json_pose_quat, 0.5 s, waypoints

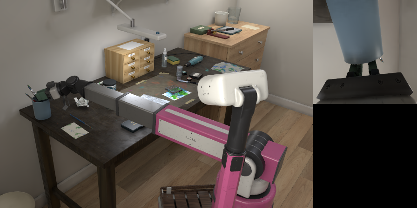R 517 873 872, 0 95 -31, -100 0 0, 17. Camera -904 453 1604, 87 -10 -49, -10 -99 3
{"arm": {"position": [0.517, 0.873, 0.872], "rotation": [0.413, -0.573, 0.573, 0.416], "gripper": 0.017}}

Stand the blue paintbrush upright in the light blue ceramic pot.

{"arm": {"position": [0.500, 0.815, 0.903], "rotation": [0.352, -0.556, 0.663, 0.357], "gripper": 0.014}}
